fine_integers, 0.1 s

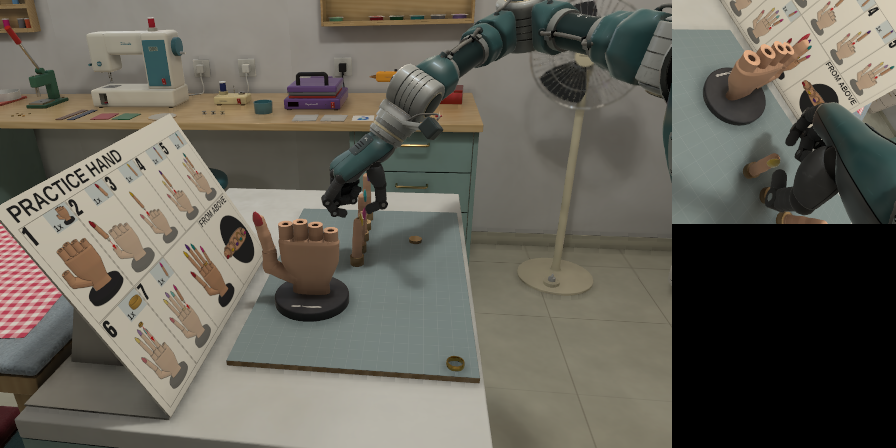R 519 -172 921, 2 -5 -100, 90 43 0, 19, tips 17 23 107, 17 70 108, 6 43 74, -10 41 66, -22 39 60. Base. Camera 417 657 1290, 15 -90 -42, -99 -15 -3
51864,-17230,92116,16561,26174,-395,1851,1693,2320,10677,1684,6996,10780,619,4346,7410,-998,4054,6578,-2162,3886,5992,0,0,0

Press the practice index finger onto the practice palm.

51800,-17228,89650,16510,26306,-372,1356,1691,2579,10674,1684,6496,10780,621,4370,7345,-998,4047,6517,-2141,3889,6005,4,1,-1
